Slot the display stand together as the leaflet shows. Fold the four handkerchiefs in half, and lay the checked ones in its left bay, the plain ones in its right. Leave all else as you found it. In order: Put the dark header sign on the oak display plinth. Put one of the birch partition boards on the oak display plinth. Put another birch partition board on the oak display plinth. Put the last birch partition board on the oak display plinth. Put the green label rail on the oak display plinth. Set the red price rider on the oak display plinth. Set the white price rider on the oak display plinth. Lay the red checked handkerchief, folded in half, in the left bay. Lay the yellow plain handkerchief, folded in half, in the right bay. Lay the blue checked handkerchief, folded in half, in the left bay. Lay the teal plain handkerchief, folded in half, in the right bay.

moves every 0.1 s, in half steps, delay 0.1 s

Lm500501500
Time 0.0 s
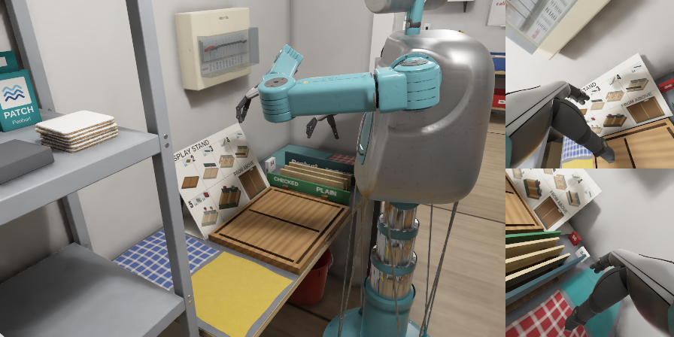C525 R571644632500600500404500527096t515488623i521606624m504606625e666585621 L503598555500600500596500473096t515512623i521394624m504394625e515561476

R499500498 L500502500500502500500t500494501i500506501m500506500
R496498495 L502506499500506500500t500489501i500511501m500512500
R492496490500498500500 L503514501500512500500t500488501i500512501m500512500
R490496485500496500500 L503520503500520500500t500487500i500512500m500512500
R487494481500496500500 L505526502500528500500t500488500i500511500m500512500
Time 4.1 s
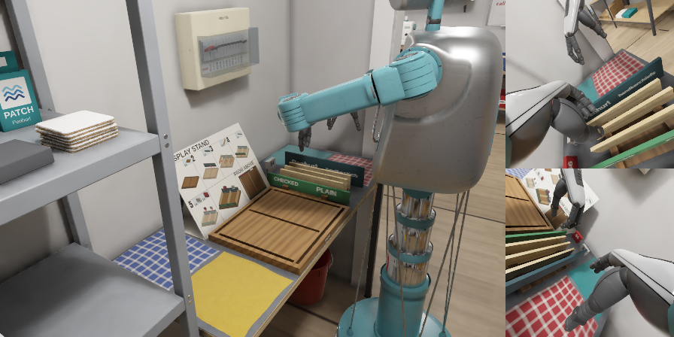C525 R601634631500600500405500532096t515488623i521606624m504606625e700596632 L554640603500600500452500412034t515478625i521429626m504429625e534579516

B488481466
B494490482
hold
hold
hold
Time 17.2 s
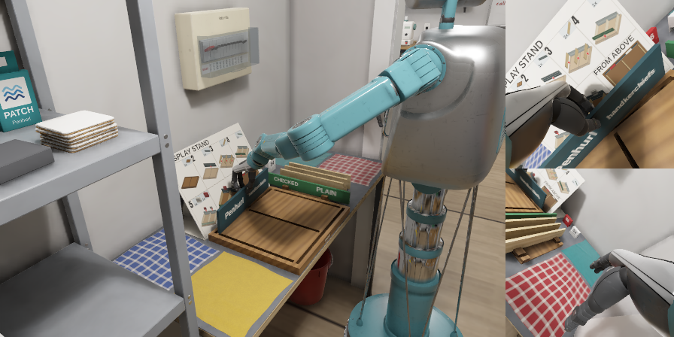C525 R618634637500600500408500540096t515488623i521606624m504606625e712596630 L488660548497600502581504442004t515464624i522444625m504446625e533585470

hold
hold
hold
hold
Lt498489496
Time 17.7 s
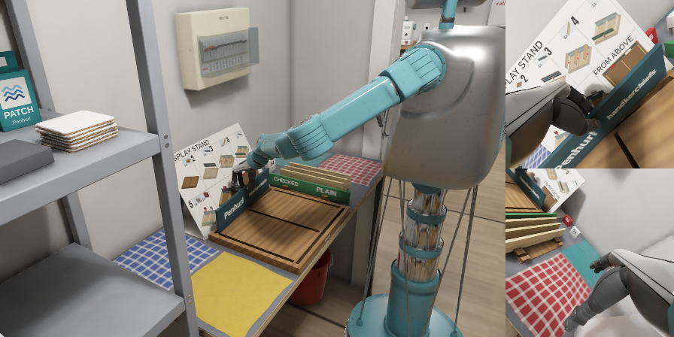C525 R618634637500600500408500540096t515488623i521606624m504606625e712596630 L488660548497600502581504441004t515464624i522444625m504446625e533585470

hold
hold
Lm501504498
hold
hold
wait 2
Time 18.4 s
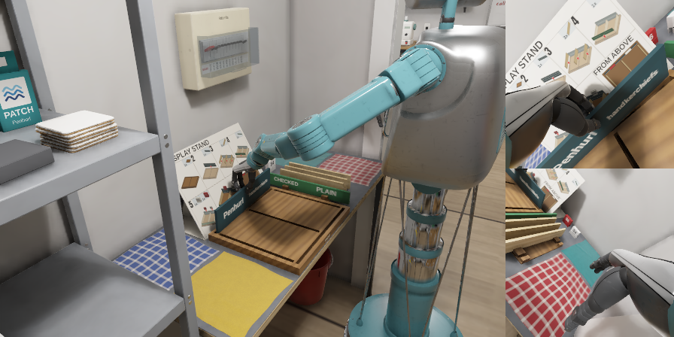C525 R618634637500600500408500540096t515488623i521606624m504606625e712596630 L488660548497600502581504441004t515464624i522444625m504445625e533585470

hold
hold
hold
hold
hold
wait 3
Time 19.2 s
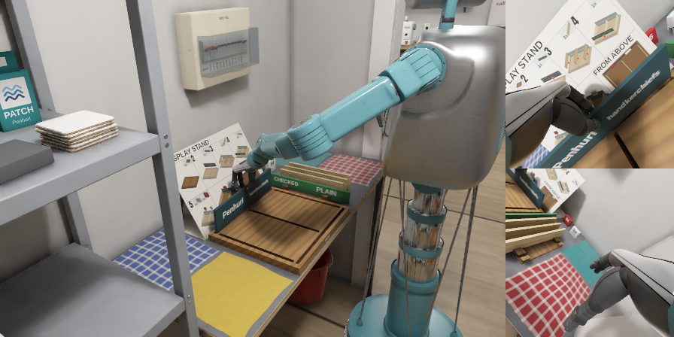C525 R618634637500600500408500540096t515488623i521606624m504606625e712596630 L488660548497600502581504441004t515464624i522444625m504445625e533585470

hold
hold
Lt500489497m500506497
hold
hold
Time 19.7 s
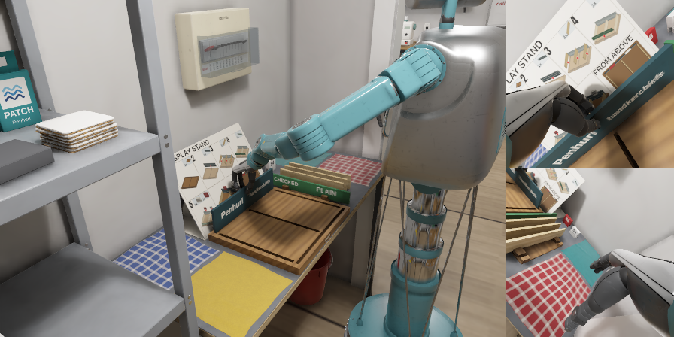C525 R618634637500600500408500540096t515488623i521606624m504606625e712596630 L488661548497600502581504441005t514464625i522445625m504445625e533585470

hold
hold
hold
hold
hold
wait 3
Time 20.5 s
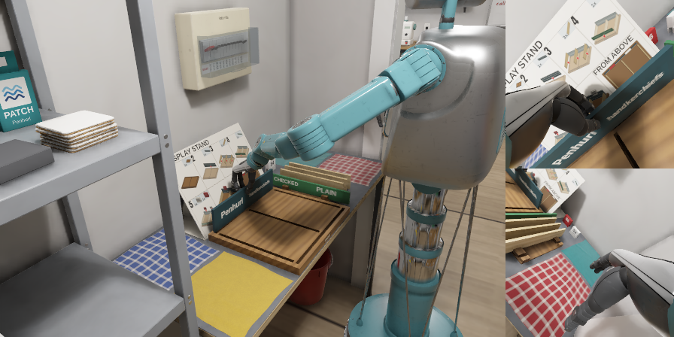C525 R618634637500600500408500540096t515488623i521606624m504606625e712596630 L488661548497600502581504441005t514464625i522445625m504445625e533585470

hold
Lt501488496
hold
hold
hold
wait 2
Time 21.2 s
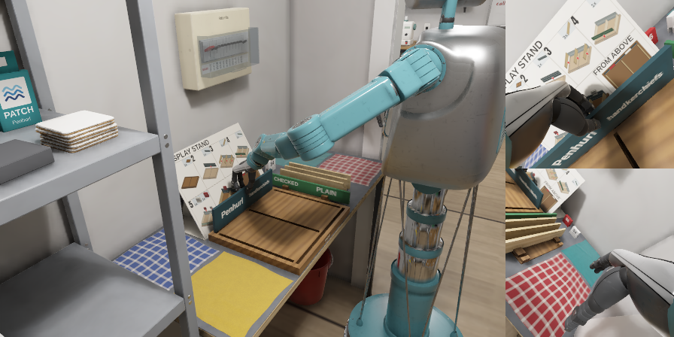C525 R618634637500600500408500540096t515488623i521606624m504606625e712596630 L488661548497600502581504441004t515464625i522445625m504445625e533585470

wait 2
L501500502
L501502502
hold
L500502500500498500500
L500504500
L500504500
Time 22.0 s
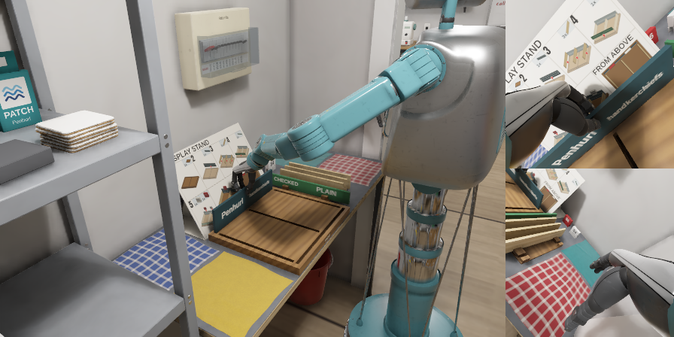C525 R618634637500600500408500540096t515488623i521606624m504606625e712596630 L488662548497600502581504442004t515464625i522445625m504445625e534585470

L501504502
L503504501
L502504499
L500504500
hold
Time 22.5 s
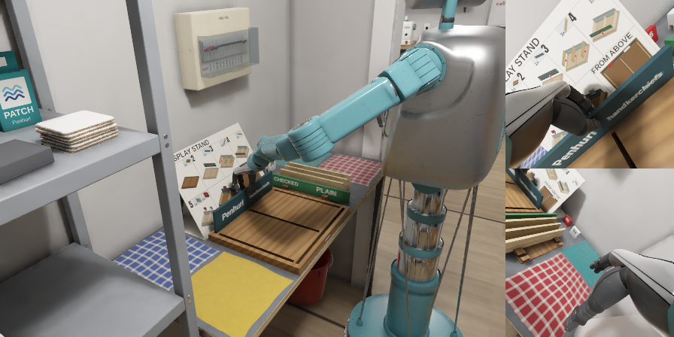C525 R618634637500600500408500540096t515488623i521606624m504606625e712596630 L488663548497600502581504442004t515464625i522445625m504445625e534586471

hold
L500500500
hold
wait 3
L500500500
L500502500
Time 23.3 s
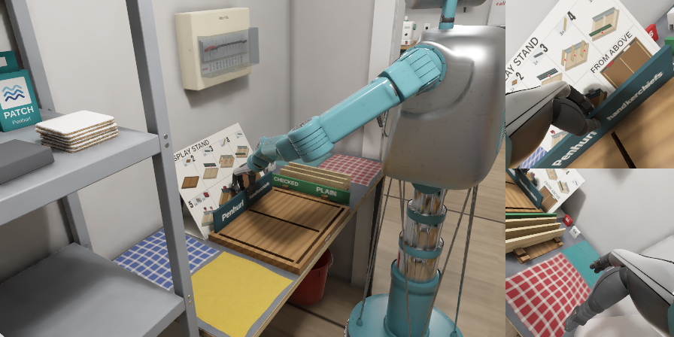C525 R618634637500600500408500540096t515488623i521606624m504606625e712596630 L488663548497600502581504442004t515464625i522445625m504445625e534586471

L500504500
L500504500
L500504500
L500504500
L502506499
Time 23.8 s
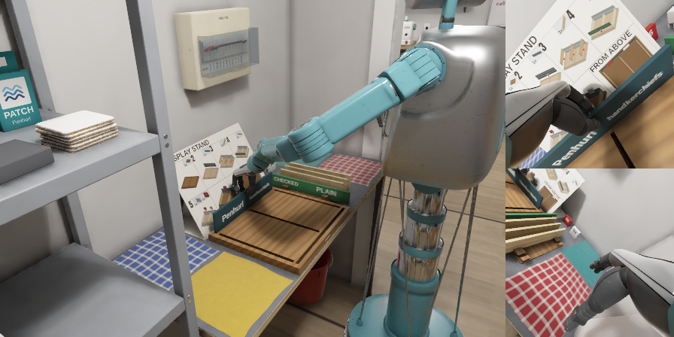C525 R618634637500600500408500540096t515488623i521606624m504606625e712596630 L488664549497600502581504442004t515464624i522445625m504445625e534587471

L502508499
L502510499
L499500498
hold
L500500500
hold
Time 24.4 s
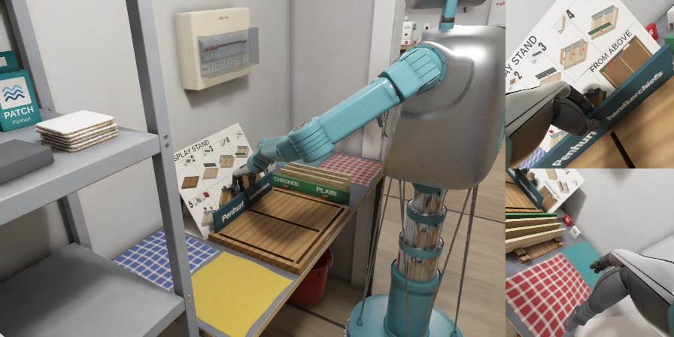C525 R618634637500600500408500540096t515488623i521606624m504606625e712596630 L488664549497600502581504442004t515464624i522445625m504445625e534587471

hold
L500500500
Lt503481493i498512495m500508496
Lt504472488i498518492m501511495
L499500498t504471487i498518491m501511494
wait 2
L500502500i496517492
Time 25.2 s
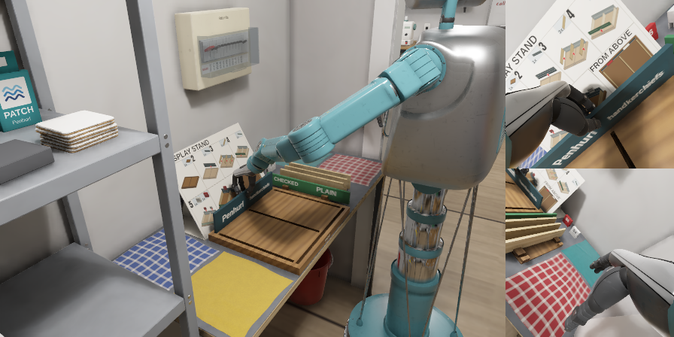C525 R618634637500600500408500540096t515488623i521606624m504606625e712596630 L488664548497600502581504442003t517464624i525446625m504446625e534587471

L501504502
L503506501
L503508501
L503510501
hold
L503512501
L503514501i491517492m500509496
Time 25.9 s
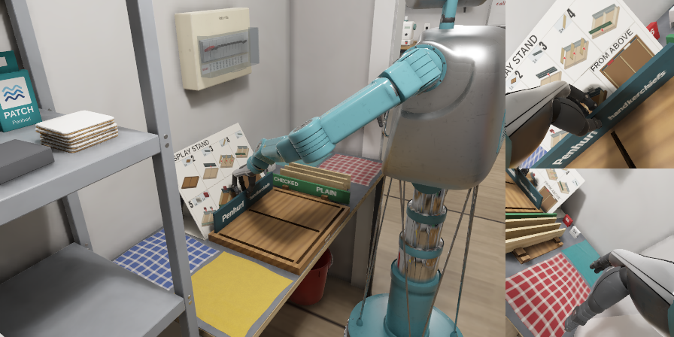C525 R618634637500600500408500540096t515488623i521606624m504606625e712596630 L487664548497600502581504442003t517465625i528447625m504447624e534587471

L504516500
L504518500
L504520500
L504522499i493518491
Lt502469486i493515493
L504524499
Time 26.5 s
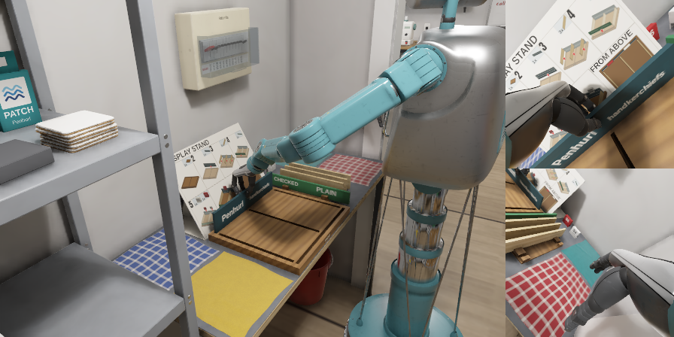C525 R618634637500600500408500540096t515488623i521606624m504606625e712596630 L488665549497600503581505442003t515464624i521446625m503446625e534587472

L502526495i499517491
L502526495
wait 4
L502526493
hold
L504528492
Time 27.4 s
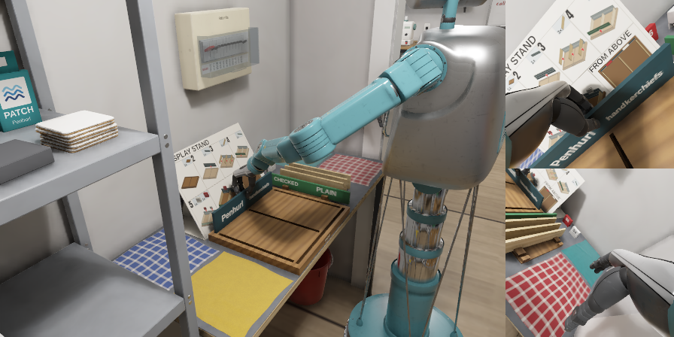C525 R618634637500600500408500540096t515488623i521606624m504606625e712596630 L488665549496600503581505442003t514463624i520446624m503446625e534588472

L504530492
L503530490
L503530490
L503532490
L503532490
L503532490
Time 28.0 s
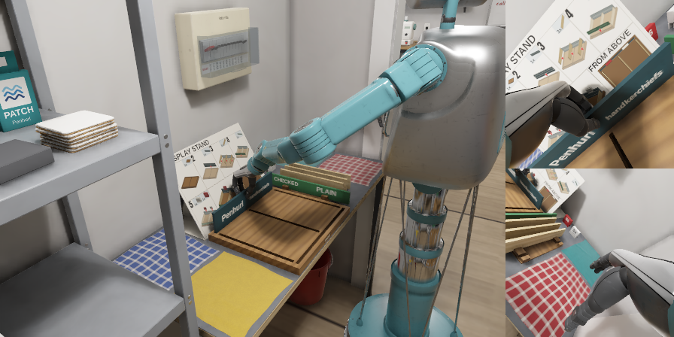C525 R618634637500600500408500540096t515488623i521606624m504606625e712596630 L488666549496600503581505442003t515463624i520446624m503446625e535588472

L503530490
L505532490
L504532488
L502532489
L503530490
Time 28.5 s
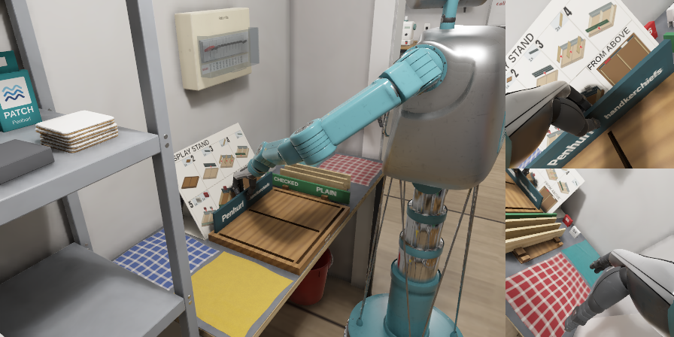C525 R618634637500600500408500540096t515488623i521606624m504606625e712596630 L488667549496600504581505442003t515463624i520446624m503446625e535589472

L504532488
hold
hold
hold
L503524490t502477491i500513495m501508497
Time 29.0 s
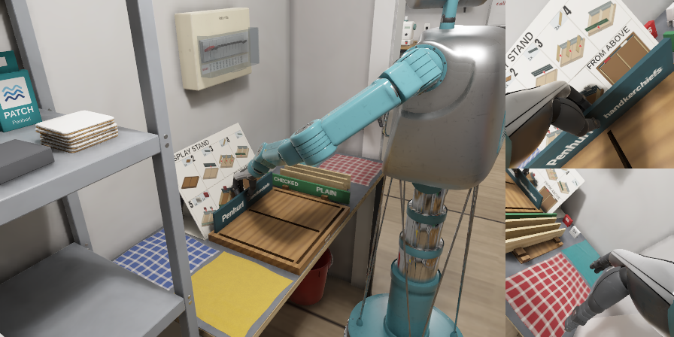C525 R618634637500600500408500540096t515488623i521606624m504606625e712596630 L488667549496600504581505441003t515463624i520446624m503446625e535589472

L504520492t501492498i500505499m500503499
L502510495t500501500i500499500m500499500
L501500497t500501500
L498486501t500501499i499498499m500498499
L499478503499500498500t500501500i500498500m500498500
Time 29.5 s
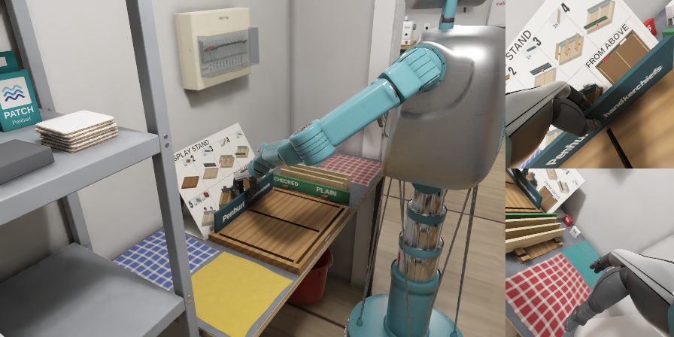C525 R618634637500600500408500540096t515488623i521606624m504606625e712596630 L488668548497600502581504442007t515466625i520444625m503444625e535588471

L501476502499498498500t500505500i500494500m500493500
L500478500499498498500i501493501m500493500
L498478501497498499500
L500478500497498497500i501498501m501498500
L501478502
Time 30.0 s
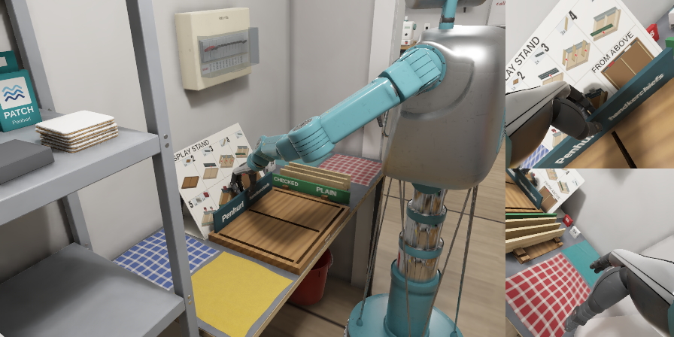C525 R618634637500600500408500540096t515488623i521606624m504606625e712596630 L488661548499600501582502443019t515471624i521436625m503436625e534585470

L500478500499498498500
L500484500
L500490500
L500496500499500498500
Li500499500
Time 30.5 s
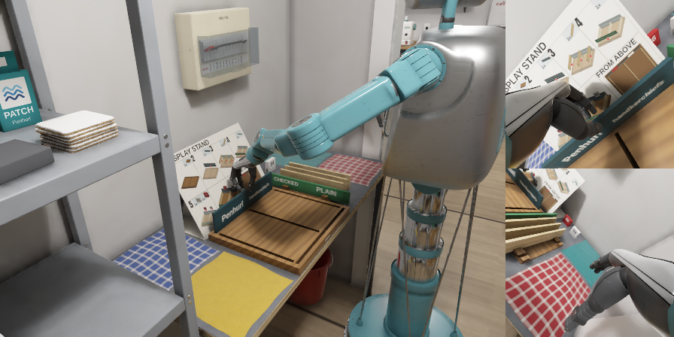C525 R618634637500600500408500540096t515488623i521606624m504606625e712596630 L488657548500600500583500444020t515471624i521436626m504436625e533584470

hold
hold
hold
Lt500497500i500504500m500502500
Lt500495500i500506500m500505500
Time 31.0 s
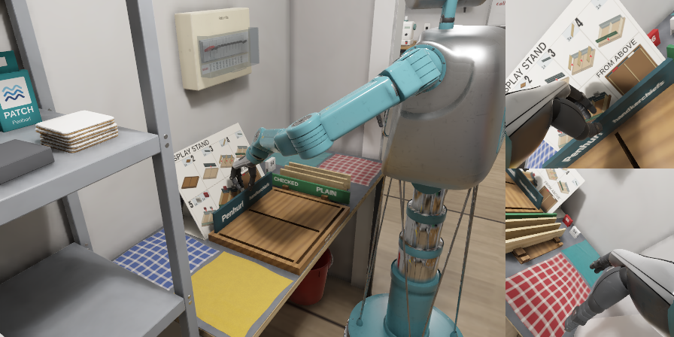C525 R618634637500600500408500540096t515488623i521606624m504606625e712596630 L488657548500600500583500444020t515471624i521436626m504436625e533584470

Lt500495500i500506500
Lt500495500i500507500m500505500
Lt500496500i500507500m500505500
Lt500496500i500507499m500505500
Lt500495500i500505499m500505500
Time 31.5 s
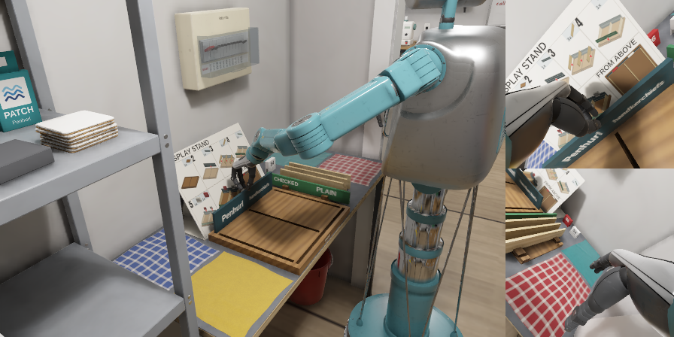C525 R618634637500600500408500540096t515488623i521606624m504606625e712596630 L488657548500600500583500444004t516464624i521446626m504444625e533584470

Lt499495500m500505500
Lt499495500
Lt500496498i499503499m500501499
Lt501487495i499510497m500504498
Lt502485494i499511496m500505498
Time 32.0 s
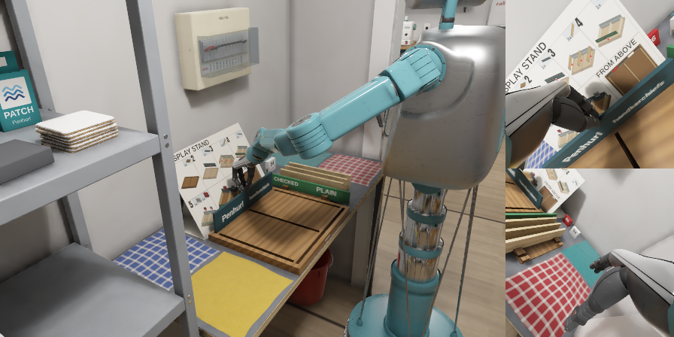C525 R618634637500600500408500540096t515488623i521606624m504606625e712596630 L488657548500600500583500444000t515459624i521449625m504449625e533584470

Lt501493498i499506498m500502500
Lt501498500i499502499m500499501
L500504500t501498499m500499500
L500506500i500502499
L500506500m500501500
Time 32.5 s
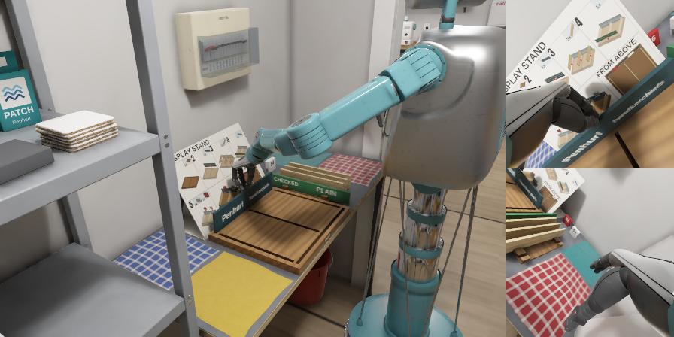C525 R618634637500600500408500540096t515488623i521606624m504606625e712596630 L488657548500600500583500444000t514459624i521449626m504450625e533584470

L499506498m500501500
L499506498
L501508497
L501512497
L501514497
L501516497
L503518497
L503520497
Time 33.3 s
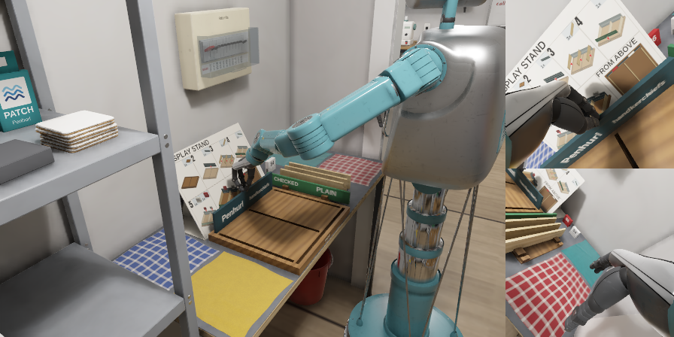C525 R618634637500600500408500540096t515488623i521606624m504606625e712596630 L488658549500600501583501444000t514460624i521451625m504451624e533584470

L505524496t501497499
L504526494i501500500
L504528494i500499500
L504530494t501491497i500502499m500500499
L506532493t503480492i499509496m500503498
L506534493t504470486i498515493m501506497
L498502501500500500500i497516493
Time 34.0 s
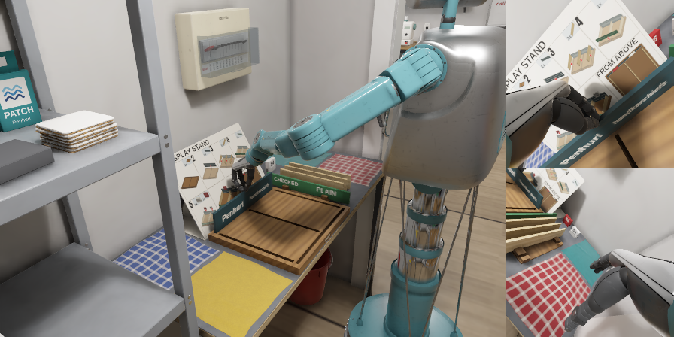C525 R618634637500600500408500540096t515488623i521606624m504606625e712596630 L487658549499600502583502444000t514460624i522453624m504452623e533585471

hold
Lt505474488i498516492
Lt505475489
Lt504480492i498513494m499505498
Lt504481492i499511495m499504498
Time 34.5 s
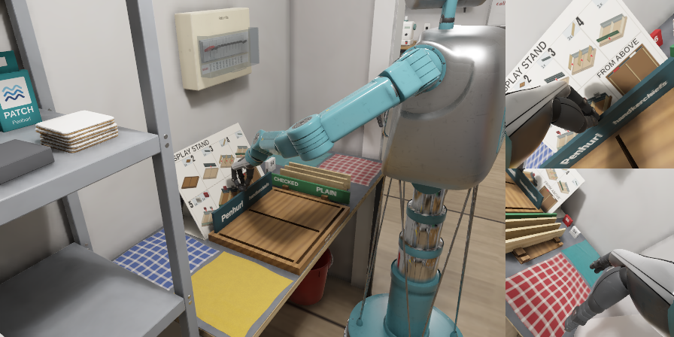C525 R618634637500600500408500540096t515488623i521606624m504606625e712596630 L487658549499600502583502444000t513457624i521452625m506451624e533585470

hold
L502504499t503487495i498508497m500503499
L504506499t502493498i496503499m500501500
L506508498t501499500i497499500m500499501
L503510497t502497500i498500500
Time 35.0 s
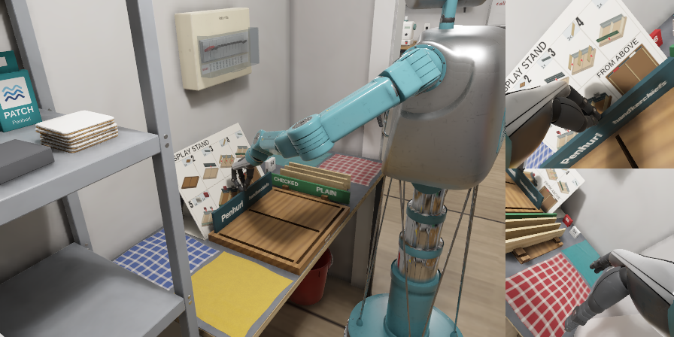C525 R618634637500600500408500540096t515488623i521606624m504606625e712596630 L487658549499600502583502444000t513457624i522452625m504452624e533585470

L503512497t502495499m500499501
L503514497i500502499
L503518497t502493498
L503520497t502492497i499504498m500501500
L505524496t503490497i499506498
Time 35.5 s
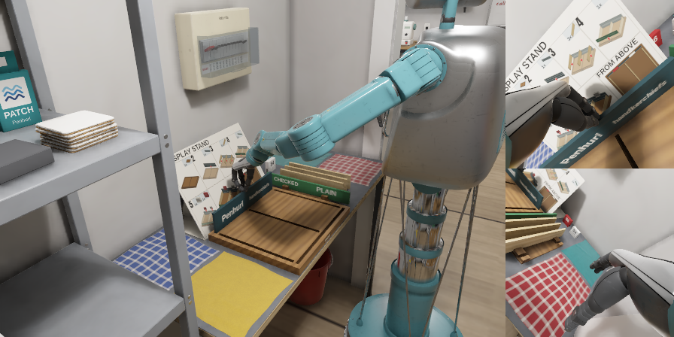C525 R618634637500600500408500540096t515488623i521606624m504606625e712596630 L488658549498600502583503444000t513458624i522450625m504452624e534585470

L506526493t503488496i499507497m500502500
L506530493t503487495i499508496
L506532493t503488496i499507497
L506534493t504483493i498512495m500504499
L505538492
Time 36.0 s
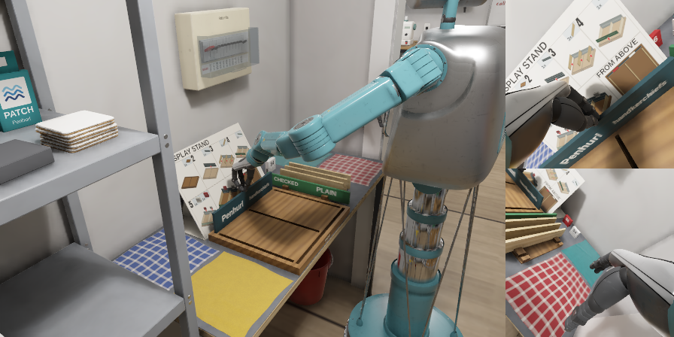C525 R618634637500600500408500540096t515488623i521606624m504606625e712596630 L488658549498600503583503444000t513457624i521451625m504452623e534585470

L507540491t504481492i499514494
L507544489
L507546489t505479491i501515493m501505499
L506548487t506478491
L508552486t506477490i502517493
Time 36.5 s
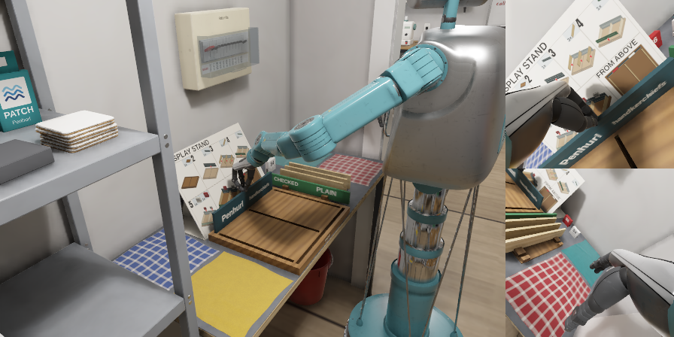C525 R619634637500600500408500540096t515488623i521606624m504606625e712596630 L488658549497600503583504444000t512457624i519451625m504452623e534586470

L494504500500500500500t505476489m501505498
Lt505475489i499517492m501506498
L493506503t506474488i499517492
hold
hold
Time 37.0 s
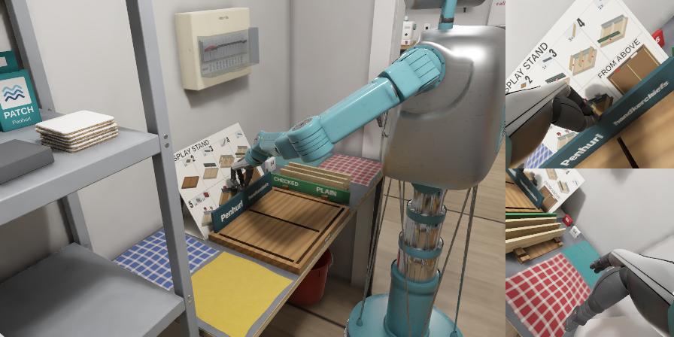C525 R618634637500600500408500540096t515488623i521606624m504606625e712596630 L487658549497600503583504444000t513457624i521453624m505452624e534586470

Lt506473487i498517491m500508496
Lt506472486
L502506499499500498500t506477489i498512494m500505497
L504504499499500496500t504493496i500499499m500496500
L504500499497500497500t503511500i500486501m500487502
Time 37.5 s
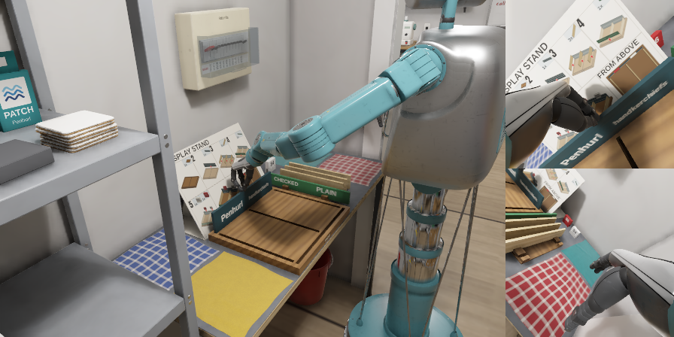C525 R618634637500600500408500540096t515488623i521606624m504606625e712596630 L487658549498600503583504444000t513455623i522453624m503452624e534585470

L504498499496500495500t502517501i499483501m501485502
L504496499i500486501m501489501
L504494500497500497500i500491500m501491500
Lm500496500
Lm500498500
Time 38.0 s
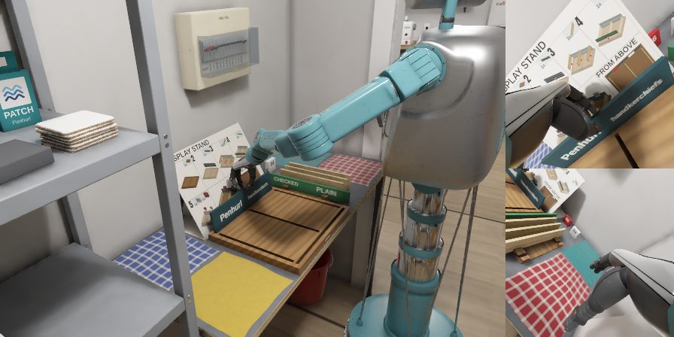C525 R618634637500600500408500540096t515488623i521606624m504606625e712596630 L488657549501600500583499444022t515472624i521435625m504435625e533584470

hold
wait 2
L498500501t500504500i500496500m500496500
L496500501t500507500i500493500m500493500
L496504501501500502500
L496508501
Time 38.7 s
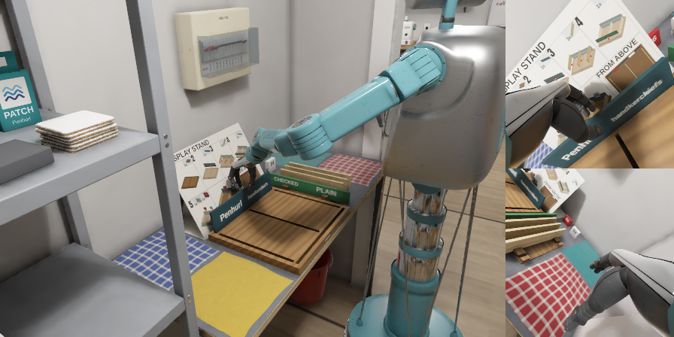C525 R618634637500600500408500540096t515488623i521606624m504606625e712596630 L488657549500600500583500444035t515478624i521428625m504428625e533585471

L498514501
L498516501
L500516500
L502516499
L500516500
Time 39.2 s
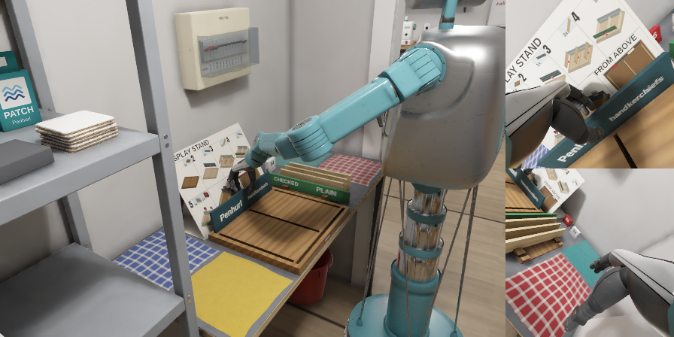C525 R618634637500600500408500540096t515488623i521606624m504606625e712596630 L487661549500600500583500444037t515479624i521427625m504427625e534587472

L500516500
L500512500
L500508500
hold
hold
